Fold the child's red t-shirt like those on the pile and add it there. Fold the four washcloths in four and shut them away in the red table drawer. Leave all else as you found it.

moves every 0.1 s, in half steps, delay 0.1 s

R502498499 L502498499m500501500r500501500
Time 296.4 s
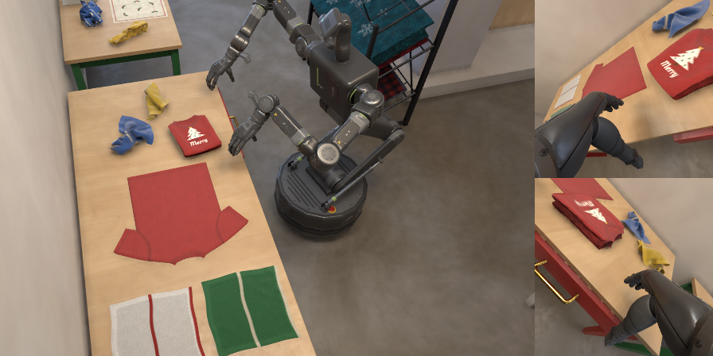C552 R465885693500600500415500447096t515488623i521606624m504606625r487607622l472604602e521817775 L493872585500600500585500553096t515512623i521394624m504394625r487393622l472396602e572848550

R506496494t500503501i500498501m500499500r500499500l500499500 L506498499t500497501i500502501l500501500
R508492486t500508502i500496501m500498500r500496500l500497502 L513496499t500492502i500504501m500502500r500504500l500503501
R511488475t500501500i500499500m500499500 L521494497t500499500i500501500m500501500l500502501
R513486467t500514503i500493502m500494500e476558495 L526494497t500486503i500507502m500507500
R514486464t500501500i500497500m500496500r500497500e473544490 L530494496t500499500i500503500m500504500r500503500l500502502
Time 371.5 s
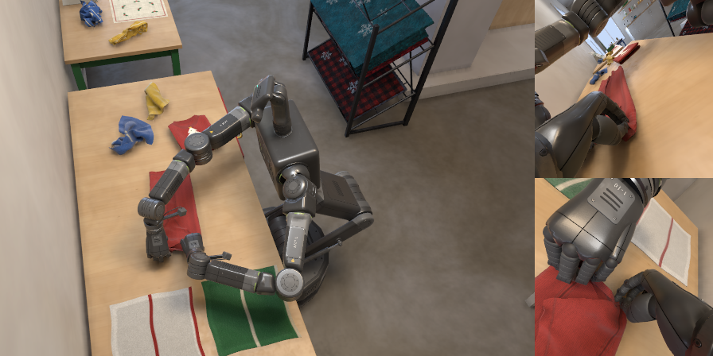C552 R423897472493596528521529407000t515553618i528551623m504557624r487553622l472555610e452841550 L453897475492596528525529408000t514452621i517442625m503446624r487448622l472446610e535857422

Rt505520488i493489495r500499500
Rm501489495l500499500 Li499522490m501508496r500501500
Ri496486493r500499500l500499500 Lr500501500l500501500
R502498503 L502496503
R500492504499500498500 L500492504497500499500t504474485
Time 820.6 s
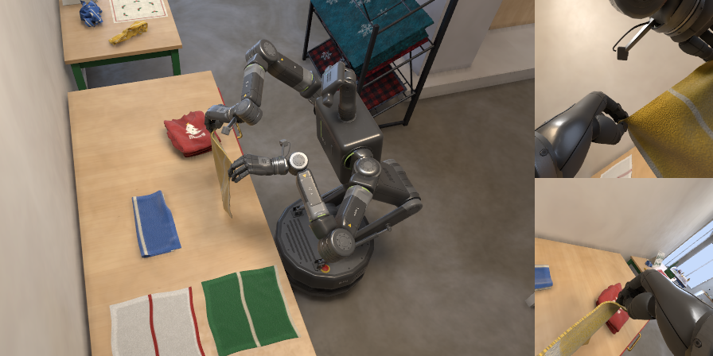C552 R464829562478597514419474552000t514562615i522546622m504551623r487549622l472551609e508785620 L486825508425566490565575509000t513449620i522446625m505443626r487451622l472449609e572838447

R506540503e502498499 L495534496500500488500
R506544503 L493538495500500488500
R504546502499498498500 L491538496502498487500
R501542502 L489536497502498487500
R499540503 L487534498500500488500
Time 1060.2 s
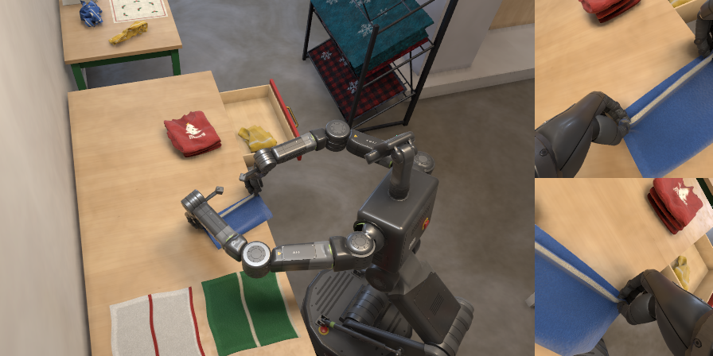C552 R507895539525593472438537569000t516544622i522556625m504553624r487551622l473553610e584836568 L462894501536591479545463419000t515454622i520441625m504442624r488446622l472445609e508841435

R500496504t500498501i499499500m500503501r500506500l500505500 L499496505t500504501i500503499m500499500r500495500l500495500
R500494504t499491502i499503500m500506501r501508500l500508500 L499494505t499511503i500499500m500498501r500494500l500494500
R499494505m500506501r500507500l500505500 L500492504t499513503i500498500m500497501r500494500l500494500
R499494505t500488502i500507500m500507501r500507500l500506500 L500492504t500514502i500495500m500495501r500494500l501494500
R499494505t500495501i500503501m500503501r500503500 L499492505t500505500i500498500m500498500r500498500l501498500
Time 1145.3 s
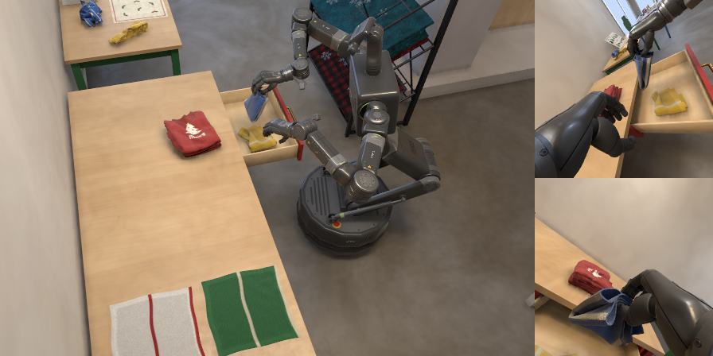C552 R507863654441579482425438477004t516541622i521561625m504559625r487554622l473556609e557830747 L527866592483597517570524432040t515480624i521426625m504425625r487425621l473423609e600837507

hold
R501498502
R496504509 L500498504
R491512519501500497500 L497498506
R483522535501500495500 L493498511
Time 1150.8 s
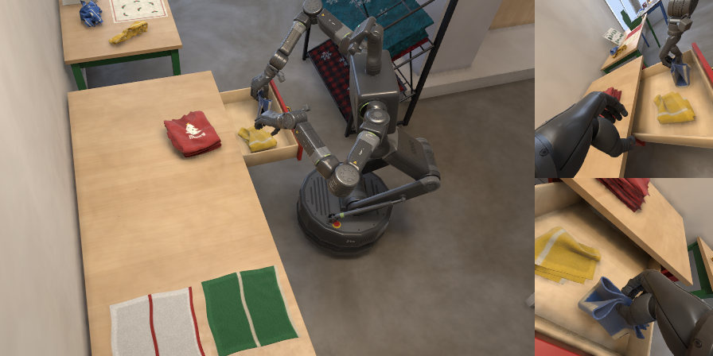C552 R511907694513599504405513472004t516540623i521560625m504558625r487554622l473556609e570825759 L519866602485598514571521433040t515480624i521426625m504425625r487425621l473423609e585837514

R472518488503500489500
R473520490503500489500
R473520490503500489500
R474522492503500489500
R474520492503500489500
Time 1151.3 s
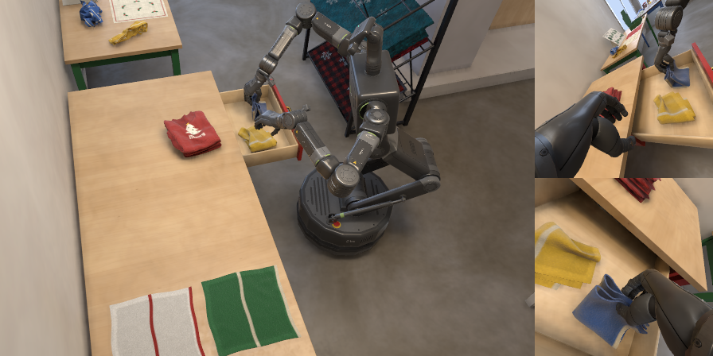C552 R505912691522597506407523472004t517540623i521560625m504558625r487554622l473556609e563826753 L519866602485598514571521433040t515480624i521426625m504425625r487425621l473423609e585837514

R474520492505500488500
R476520491505500488500
R477520493504500491500
R478522494504500491500e475510466
R480520493504500491500 L503498501
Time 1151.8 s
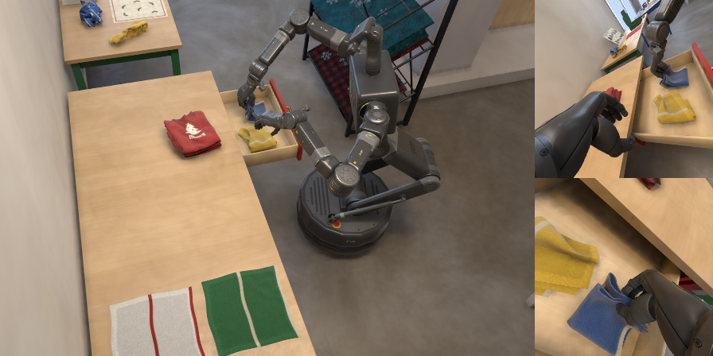C552 R499918689532594509410533473003t517540623i521559625m504558625r487554622l473556609e555829743 L519866602485598514571521433040t515480624i521426625m504425625r487425621l473423609e585837514

R482522492503500489500
R483522494503500489500
R484520496503500489500
R486516496502500492500
R491512496501500495500
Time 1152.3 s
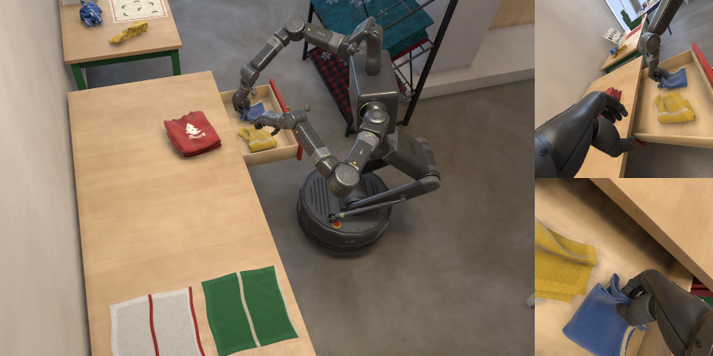C552 R494923688540591512413542474003t516540623i521559625m504558625r487554622l473556609e550834735 L519866602485598514571521433040t515480624i521426625m504425625r487425621l473423609e585837514

R497506499501500497500
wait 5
R501498502
hold
hold
R501498502
hold
hold
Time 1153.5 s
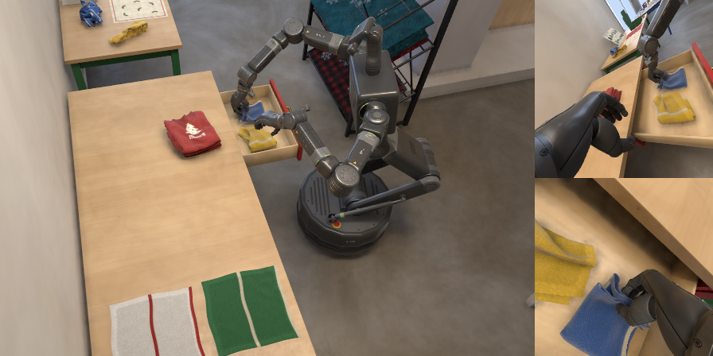C552 R494924688542590512414543474003t516540623i521559625m504558625r487554622l473556609e549835734 L519866602485598514571521433040t515480624i521426625m504425625r487425621l473423609e585837514

hold
R500498500i500489497
R497496499t501515494
R496496498499500503500t500510496i500492498m500497499r500501500l500501500
R496496498t499500499i500498499m500501500r500505500l500505500
R497496499499500503500t498492501i500504500m500505500r500509500l499509500
R497496499499500503500i500503500m500503500r500506500l500506500
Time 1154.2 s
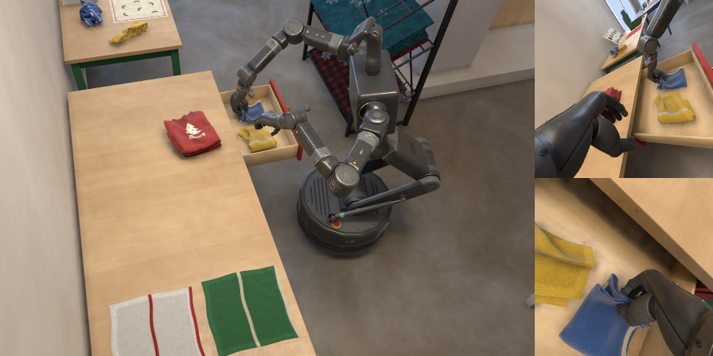C552 R493924688541591512413542474005t517539623i521559625m504558625r487556622l473557609e549835734 L519866602485598514571521433040t515480624i521426625m504425625r487425621l473423609e585837514

R497496499499500503500t499489501i499507500m501507500r500508500l500507500
R495496499499500503500t500495501i500503501m500503501r500503500l500503500
R495494499499500503500t500493500i500506500m500506500r500507500l500507500
R496494498499500503500t500498500i500502500m500503500r500503500l500504500
R497494499498500504500t500494500i500506500m500506500r500506500l500507500
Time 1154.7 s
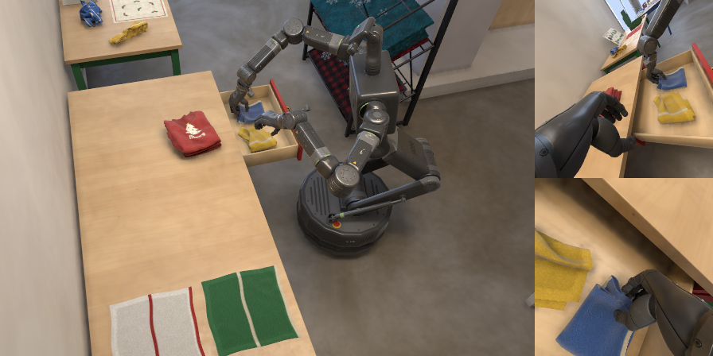C552 R491924687539592511412540474025t515527624i521567625m504566625r487567622l473569609e549835734 L519866602485598514571521433040t515480624i521426625m504425625r487425621l473423609e585837514

R495494499499500505500t500498500i500502500m500502500r500502500l500502500
R495496499t500494500i500506500m500506500r500506500l500506500
R495494499499500503500t500498500i500502500m500502500r500502500l500502500
R495494499499500503500t500495500i500505500m500505500r500505500l500505500
R495492499499500505500t500498500i500502500m500502500r500502500l500502500
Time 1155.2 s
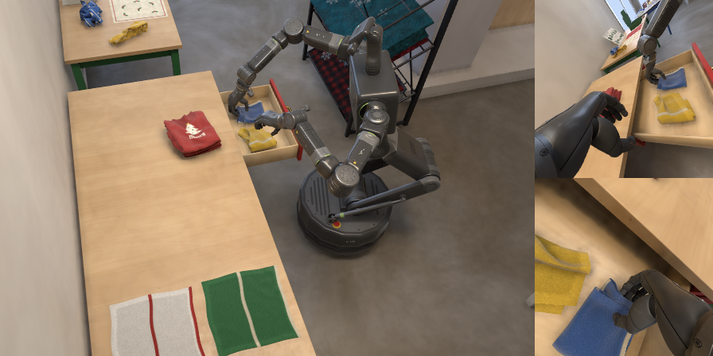C552 R490923687536593511411538474036t515522624i521572625m504573625r487573622l473575610e549835734 L519866602485598514571521433040t515480624i521426625m504425625r487425621l473423609e585837514

R494492497498500508500t500496500i500504500m500504500r500504500l500504500
R495490499498500508500t500498500i500502500m500502500r500502500l500502500
R495488499497500506500t500496500i500504500m500503500r500503500l500503500
R497484499497500506500
R502476499497500511500i500502500m500502500e507478512
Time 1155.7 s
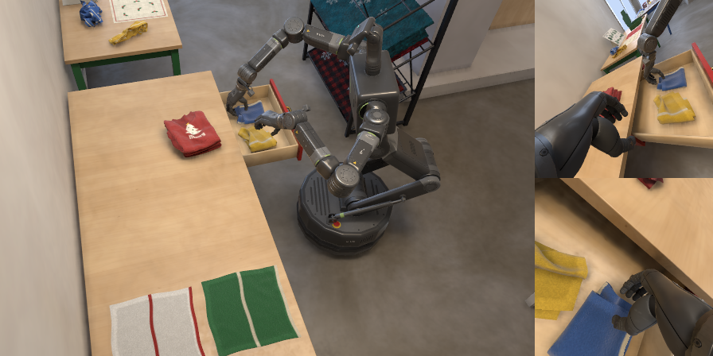C552 R488921686531595509409532473044t515518624i521577625m504577625r487577622l473579610e549834735 L519866602485598514571521433040t515480624i521426625m504425625r487425621l473423609e585837514

R506464499496498516500
R508450498493496520500
R510440494493496520500
R510434494493498520500
R511434491495498519500e521468525
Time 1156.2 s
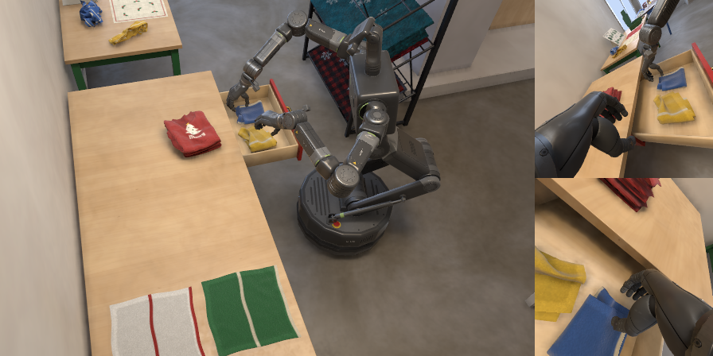C552 R488911685516598505406517470048t515515624i521578625m504579625r487578622l473580610e554826742 L519866602485598514571521433040t515480624i521426625m504425625r487425621l473423609e585838514

R511438487494496517500e518472519
R509442481495496515500i500499500m500499500e515474514
R507442477495496515500e513476511
R508440470495496515500t500501500m501500500
R508440463493496516500m500499500
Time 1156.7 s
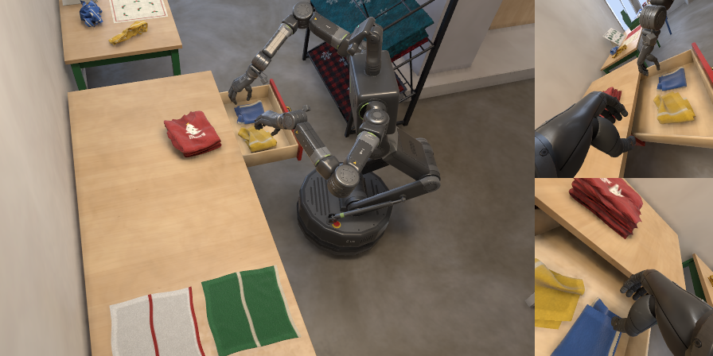C552 R489898681503600501406504467048t515515624i521578625m504578625r487578622l473580610e558821746 L519866602485598514571521433040t515480624i521426625m504425625r487425621l473423609e585838514

R510440457493498516500r500499500l500499500
R508440454495498515500
R508440447495498515500i500499500
R508440442495496515500e493474481
R508442442495496515500
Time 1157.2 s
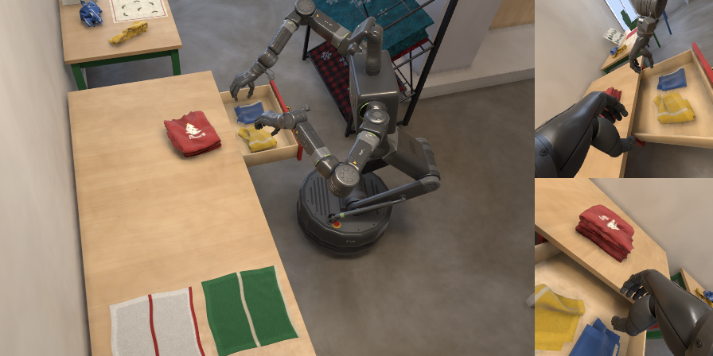C552 R490883670490599496407490465046t515516624i521577625m504577625r487578622l473580610e559816745 L519866602485598514571521433040t515480624i521426625m504425625r487425621l473423609e585837514

R506460462496498509500
R504482484
hold
hold
hold
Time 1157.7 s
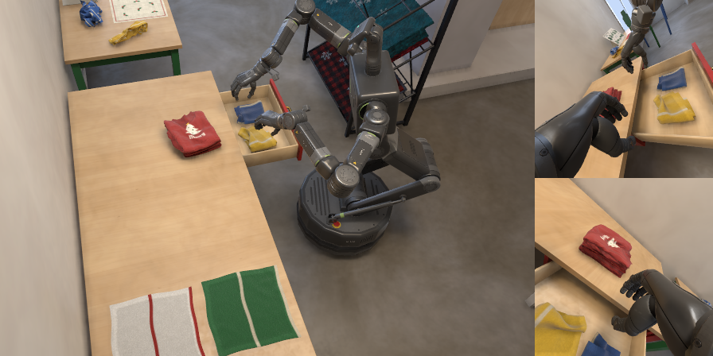C552 R491876662484599494408483464046t515516624i521577625m504577625r487577622l473580610e558813742 L519866602485598515571521433040t515480624i521426625m504425625r487425621l473423609e585838514

B500502500
B500506501
B500512503
B500518505
B499524507
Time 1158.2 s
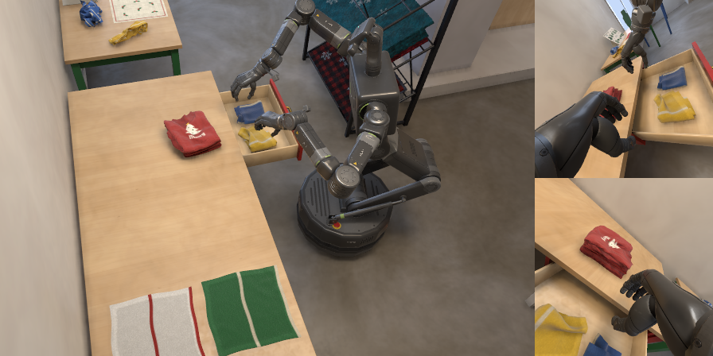C552 R491876660484598493408483464046t515516624i521577625m504577625r487577622l473580610e557813740 L519866600485598514571521433040t515480624i521426625m504425625r487425621l473423609e585838511

B499530508
B499536509
B499542511
B499547512
B499551513
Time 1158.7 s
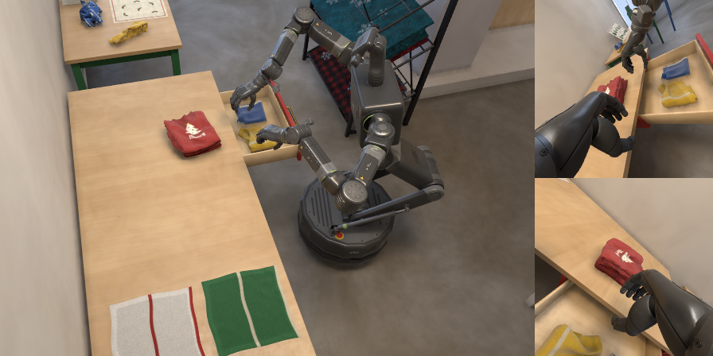C552 R491876638484598493410483461046t515516624i521577625m504577625r487577622l473580610e555813720 L521866579485598514573521435040t515480624i521426625m504425625r487425621l473423609e590838493

B499555514
B498558516
B498562517
B498566517
B498568517
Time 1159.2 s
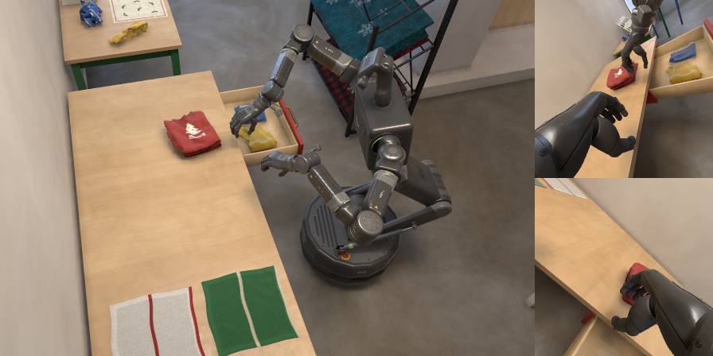C552 R493876600485599492412483456046t515516624i521577625m504577625r487577622l473580610e552813686 L526866543484598513577521440040t515480624i521426625m504425625r487425621l473423609e600838461

B498569518
B498570519
B498572519
B498571518
B498571518
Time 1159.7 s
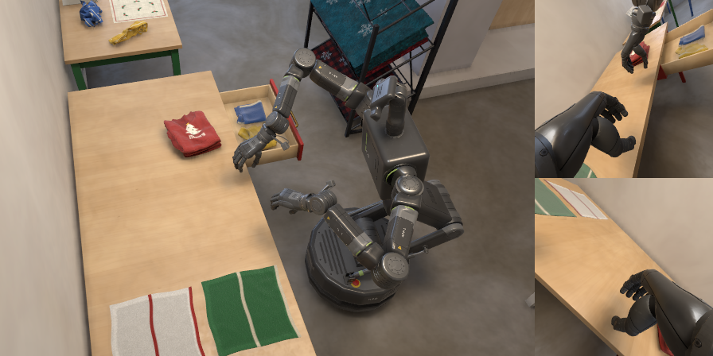C552 R499876553485599491415483450046t515516624i521577625m504577625r487577622l473580610e552813643 L535866498483598512581521445040t515480624i521426625m504425625r487425621l473423609e614838421

B497571518
B497570518
B498567518
B498564517
B498561516
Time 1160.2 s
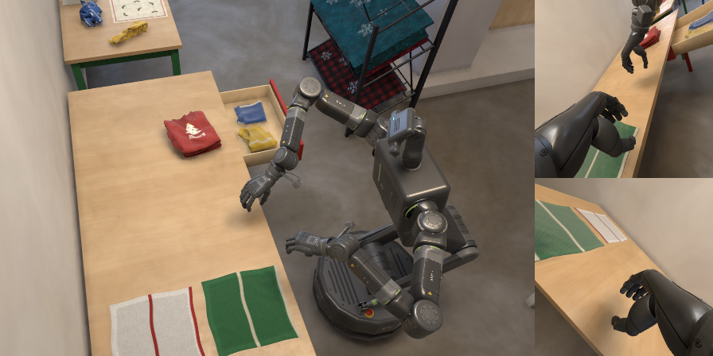C552 R508875502486599490419483444046t515516624i521577625m504577625r487577622l473580610e555813592 L549866450482598511585521451040t515480624i521426625m504425625r487425621l473423609e635838376

B499557515
B499554514
B499550513
B499545512
B499539510
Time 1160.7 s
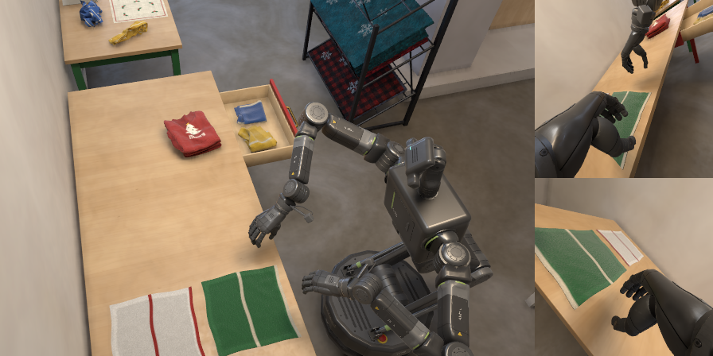C552 R516876470486599490422483440046t515516624i521577625m504577625r487577622l473580610e558813566 L559866420482598510587521455040t515480624i521426625m504425625r487425621l473423609e647838353

R500498504 B499533508
B499528507
B499522506
B500516504
B500510503
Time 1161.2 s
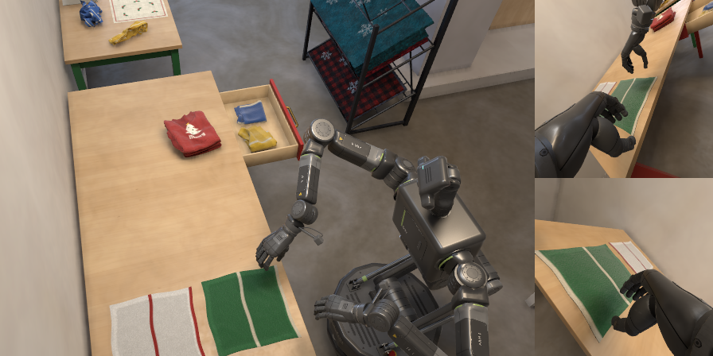C552 R523876448487599489424483438046t515516624i521577625m504577625r487577622l473580610e562813545 L568866400481598509588521458040t515480624i521426625m504425625r487425621l473423609e657838335

hold
hold
hold
hold
hold
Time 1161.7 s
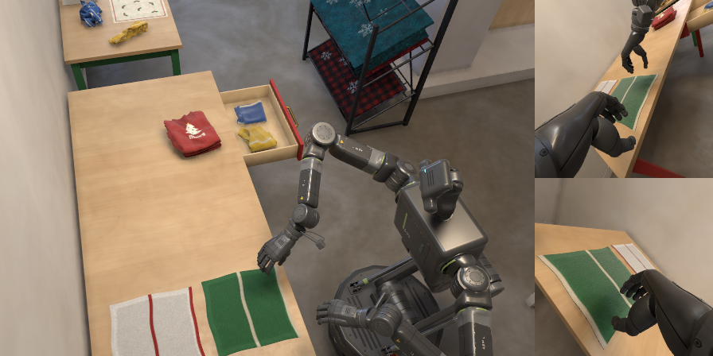C552 R523876447487599489424483438046t515516624i521577625m504577625r487577622l473580610e562813543 L568866398481598509588521458040t515480624i521426625m504425625r487425621l473423609e658838334

hold
hold
hold
R506498506499502503500i500501500m500501500r500501500l500501500 L499502503499494503500t500502500i500499500m500499500r500499500l500499500
R512500509498504504500t500497500i500503500m500503500r500503500l500503500 L495506503500488504500t500504500i500497500m500497500r500497500l500497500
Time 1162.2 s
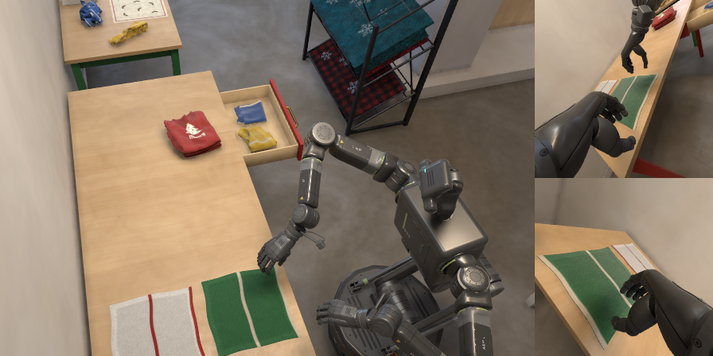C552 R523876446487598489424483438046t515516624i521577625m504577625r487577622l473580610e562813543 L568866398481598509589521458040t515480624i521426625m504425625r487425621l473423609e658838334

R521502516495506507500 L492514502501480506500i500497500r500496500
R526502517493508508500 L489518504501476509500i500497500m500497500l500497500
R528504521494508510500t500497500i500503500m500503500r500503500l500502500 L486520504502472511500t500504500i500496500m500496500r500496500l500496500
R528504521494508510500 L486518504502472511500t500502500i500498500m500498500r500498500l500498500
R527504519493510508500t500496500i500504500m500504500r500504500l500504500 L486518504502472511500t500505500i500495500m500496500r500496500l500496500
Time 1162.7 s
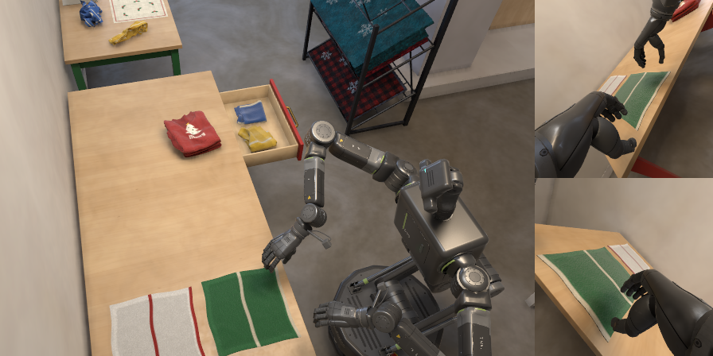C552 R528877450479597486422475443053t515513624i521581625m504581625r487581622l473584610e563816548 L565870398473596506593527476050t515485624i521421625m504420625r487420621l472418609e656841335

R527502519492510510500t501498500i500502500m500502500r500502500l500502500e503512517 L486520504499472510500t500502500i500498500m500498500r500498500l500498500
R529504518493508511500t501496500i500504500m500504500r500504500l500503500e503508512 L486520504500470512500t500505500i500495500m500495500r500495500l501497500
R530504520494508510500t500498500i500502500m500502500r500502500e502512511 L486520504502470511500t500502500i500498500m500498500r500498500l500498500
R530504520493510508500t500495500i500504500m500504500r500504500l500502500 L486520504502470511500t500506500i500494500m500494500r500494500l500494500
R527502519493510508500t500498500i500502500m500502500r500502500l500502499 L486520504501472509500t500502500i500498500m500498500r500498500l500498500
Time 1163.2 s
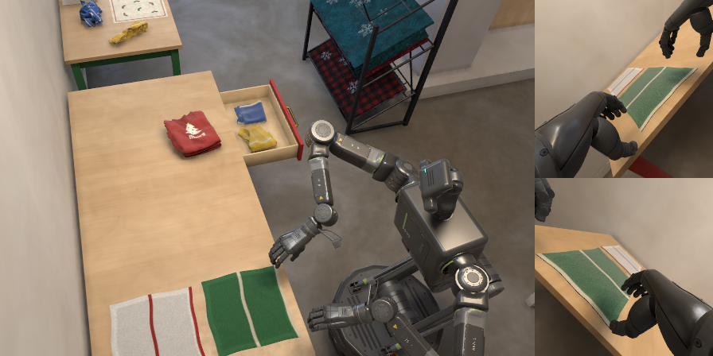C552 R534877454471594482420466450062t515509624i521585626m504585625r487586622l473588610e563819551 L561874398465594500594535497059t515490624i521416625m504416625r487415621l473414609e651846336

R522502515495508507500t500496500i500504500m500503500r500504500l500503499 L489514504501478509500t500505500i500496500m500495500r500495500l501498500
R518500511497504506500t500498500m500502500 L492510502500484507500
R510500506498502504500 L497504502500490504500l500498499
Li500499500
hold
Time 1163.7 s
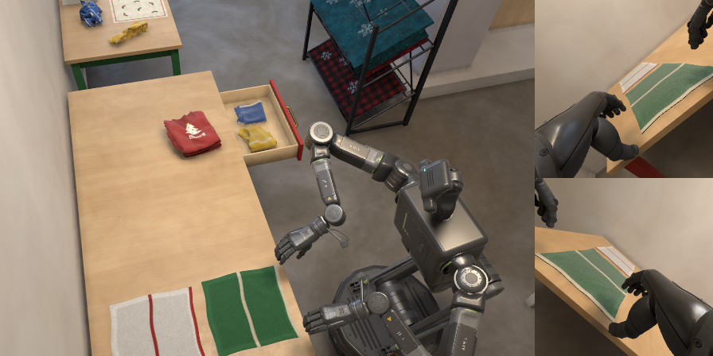C552 R538878457464591480420459456069t515505624i521589626m504589625r487590622l473591609e563822553 L558878399460591494590541514069t515495624i521411625m504411625r487410621l473411609e645851339

R503498501 Ll499497499
hold
R498506504i500499500r500499500 L496506500499500498500m500501500r500501500
R491524508501502497500 L487524501500498496500e487504505
R484538512502502496500t500502500m500499500r500498500l500499500 L480538502501498495500t500499500i500501500l500498499
R481540511504502495500t500508500i500497500m500498500 L479540503501498495500
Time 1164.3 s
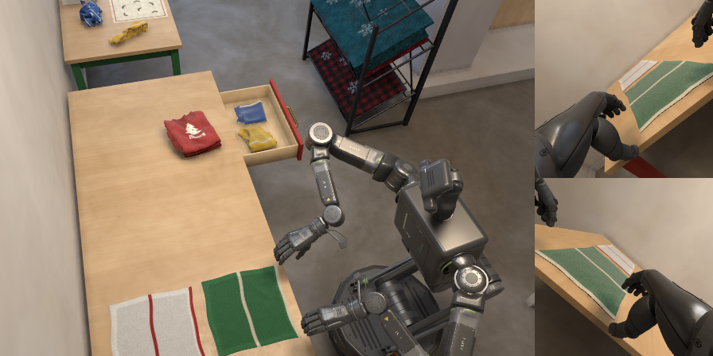C552 R537881457465592481419460457069t515505624i521589626m504589625r487589622l473591609e563824553 L557881399462592494591539515069t515496624i521411625m504411625r487411621l473411609e644852340

R483538510504502495500t500502500i500499500m500499500r500498500l500498500e497512499 L480538502500498493500r500501500
R486536508501504495500t500508500i500496500m500497500e497510495 L483536503500498493500
R490534506501504495500t500499500i500499500m500498500r500498500l499500500 L487534501501498495500t500499500m500501500l499497499
R491530505502502496500i500499500l499500500 L489530502501498495500
R494528501502502496500i500499500m500499500l499502499 L493528500501498495500t500499500i500501500m500502500r500501500l499498499
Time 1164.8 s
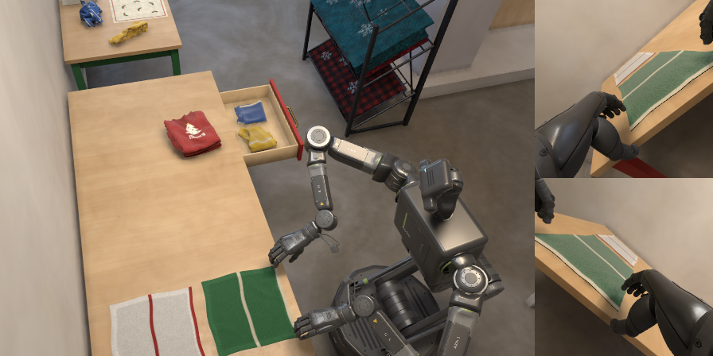C552 R533891460469594484416465458060t515511624i521586626m504586625r487587622l474585610e562827553 L552891399467594494593534516068t515495624i521412625m504412625r487411621l473413610e640855343

R496526500502500496500l500499500 L495526499500498496500t500499500l499497499
R496524498502500496500t500501500m500499500r500498500l499504499 L495524499500498496500t500496500i500502500r500502500l499499499
R497522499t500501500l499504499 L496522500t500498500l499496499
R497522499501500497500t500503500i500499500l499504498 L497520499501500497500t500496500m500501500l499499499
R497518499501500497500t500508500i500496500m500498500l499502499 L500520500501500497500t500500501i500501500l499498499
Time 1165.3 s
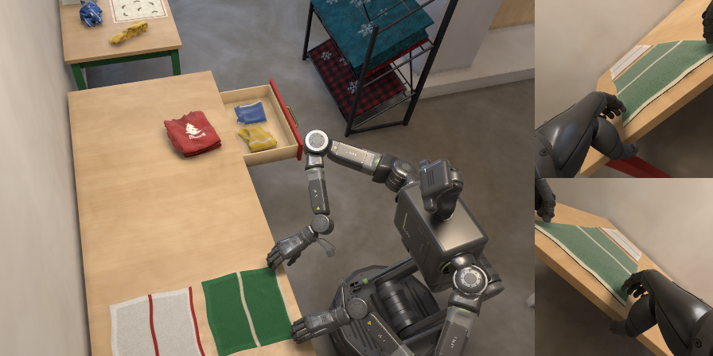C552 R532898459472595486415468457060t515509624i521585626m504585625r487585622l473584611e561831551 L550898399471595494594530518063t515492624i521414625m504413625r487413621l473412610e638858344

R500514500501500497500t500501500i500499500m500499500l499502499 L500514500501500497500
Rt500498500 Lt500501500
hold
Rl499504498
Rm500499500l499504498 Lm501501500
Rt500502500i500499500m500497500r500498500l499505498 Lt500498500i500502500m501503500r500503500l500503500
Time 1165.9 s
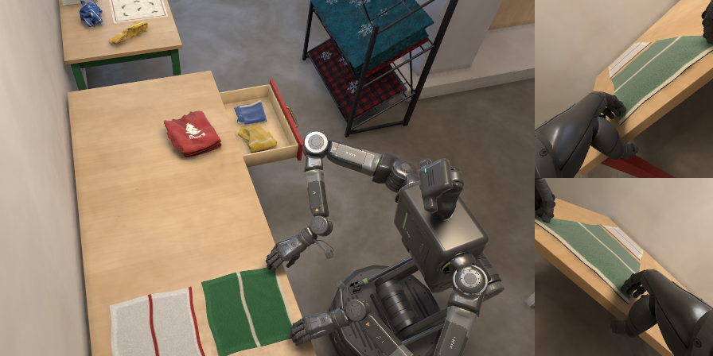C552 R532900459473595486415470457059t515510624i521583625m504584625r487585622l474583611e561832551 L550900399472596494594529518063t515492624i521414625m504414625r487414621l472412609e638859345

R503500501498500504500t500505500i500497500m500499500r500494500l499500498 L505500501500500504500t500494500i500503500m500501500r500506500l500506500
R505502501496500509500t500502500i500498500m500498500r500498500l499504499e499506498 L508502502499500510500t500498500m500502500r500502500l500502500
R511502503494500510500t500502500r500496500l499500499 L509502504498500513500t500498500m500501500r500504500l500504500
R511500503494500510500t500508500i500495500m500496500r500496500l500495499 L509502504496500514500t500492500i500505500m500504500r500504500e510508497
R511500503494500510500t500503500m500495500r500497500l500497499 L509500504496500514500t500497500m500505500r500503500
R508500502495500512500t500503500i500495500m500495500r500497500l500498499 L509500504498500513500t500496500i500505500m500505500r500503500l500503500
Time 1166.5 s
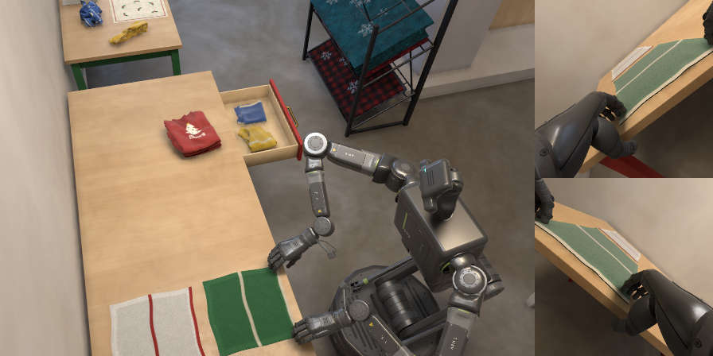C552 R533901460466593483417462458049t515517624i521580626m504582625r487578622l473581610e561835551 L551901399463593493591537517052t515485624i521418625m504416625r487420621l472419609e641862344

R508500502494500513500i500496500m500495500l500498500 L509500504498500513500i500504500m500505500r500502500
R508500502494500513500t500504500i500498500m500499500r500496500l500494500 L509500504498500513500t500497500i500505500m500505500r500504500l500504500
R508500502493500511500t501512498i500495499m500498499r500496500 L509500504496500514500t500497500i500505500m500505500
R508500502494500510500t500503500i500495500m500495500l500496500 L509500504496500514500t500498500i500501500m500501500r500504500l500504500
R508500502495500512500t500501500r500498500 L509500504496500514500t500491499i500505500m500502500r500504500l500504500
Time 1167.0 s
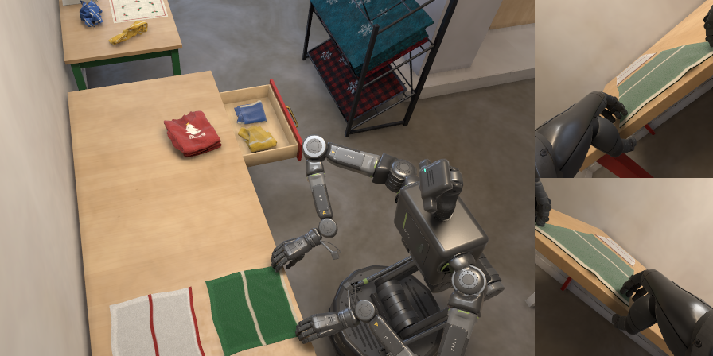C552 R534901460458588479421453460040t515522624i521575625m504578625r487574622l473576609e562839552 L553901400454589491587546517043t515482624i521424625m504423625r487424621l472423609e643864344

R508500502495500512500t499499501i500496500m500496500r500497500l500497500 L508500502498500513500t500496500i500505500m500505500r500504500l500504500
R508500502494500513500t500499500i500499500m500499500r500496500l500496500 L506500503498500513500t500497500i500505500r500503500
R508500502493500511500t500506499i500496499m500498499r500495500l500495500 L506500503498500513500t500498500i500505500m500505500r500504500l500504500
R508500502494500510500t500502500i500498500m500498500r500498500l500498500 L507500505498500513500m500505500
R508500502494500510500t500503500i500495500m500495500r500497500l500497500e500510496 L509500504496500514500t500497500m500501500r500505500l501504500
